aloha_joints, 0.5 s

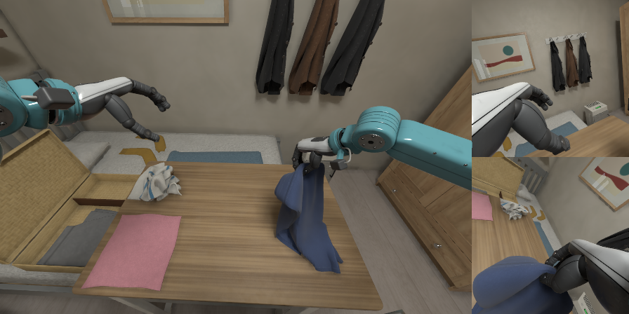R joints 58 70 -53 123 65 -65 29, 449 -277 567, 0 0 -100, 93 37 -1, 1, tips 19 40 123, 25 58 125, 4 55 125. L joints 60 37 -28 124 59 -76 56, 477 92 758, 17 -59 -79, -92 19 -34, 70, tips 15 -4 125, 21 -90 125, 4 -89 126. Torso joints 403. Base. Head -10 42. Camera 122 -15 950, 73 -13 -67, -17 -99 0
[1.039, 0.651, -0.490, 2.171, 1.022, -1.333, 0.970, 0.73, 0.015, -0.004, 0.125, 0.021, -0.090, 0.125, 0.004, -0.089, 0.126, 1.006, 1.223, -0.931, 2.141, 1.127, -1.141, 0.501, 0.01, 0.019, 0.040, 0.123, 0.025, 0.058, 0.125, 0.004, 0.055, 0.125, 0.403, 0.000, 0.000, 0.000, -0.173, 0.732]

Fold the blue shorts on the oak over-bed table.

[1.036, 0.652, -0.489, 2.172, 1.022, -1.331, 0.969, 0.73, 0.015, -0.004, 0.124, 0.021, -0.090, 0.125, 0.004, -0.089, 0.125, 1.041, 1.031, -1.015, 1.960, 1.048, -1.124, 0.448, 0.00, 0.020, 0.073, 0.106, 0.019, 0.036, 0.115, 0.005, 0.044, 0.119, 0.403, 0.000, 0.000, 0.000, -0.173, 0.733]
